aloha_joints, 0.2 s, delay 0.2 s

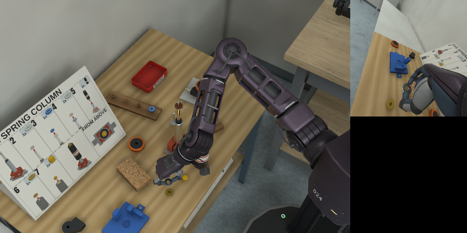R joints -19 111 5 128 57 -52 79, 429 -332 109, 0 0 -100, 96 -28 0, 11, tips 15 23 91, 15 55 92, 5 37 54, -8 35 48, -18 35 43. Torso joints 541. Base. Camera 751 194 1283, -33 -50 -80, -83 55 0
[-0.325, 1.940, 0.080, 2.236, 0.994, -0.906, 1.377, 0.13, 0.015, 0.023, 0.091, 0.015, 0.055, 0.092, 0.005, 0.037, 0.054, -0.008, 0.035, 0.048, -0.018, 0.035, 0.043, 0.541, 0.000, 0.000, 0.000]

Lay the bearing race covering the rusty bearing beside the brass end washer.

[-0.887, 2.055, 0.358, 2.153, 0.671, -0.846, 1.734, 0.00, 0.015, 0.025, 0.089, 0.016, 0.050, 0.090, 0.005, 0.037, 0.054, -0.008, 0.035, 0.049, -0.018, 0.035, 0.043, 0.541, 0.000, 0.000, 0.001]
